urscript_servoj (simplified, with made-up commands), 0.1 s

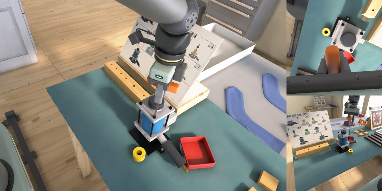R joints 39 20 34 106 -13 59 -119, 502 -92 1092, 0 0 -100, 88 48 0, 19. Torso joints 575. Camera 200 -342 1474, 49 51 -71, 78 -62 9
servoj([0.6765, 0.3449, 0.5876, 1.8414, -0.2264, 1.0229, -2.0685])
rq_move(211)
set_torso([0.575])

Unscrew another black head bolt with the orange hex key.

servoj([0.7499, 0.3661, 0.6844, 1.8422, -0.2728, 1.0271, -2.5329])
rq_move(255)
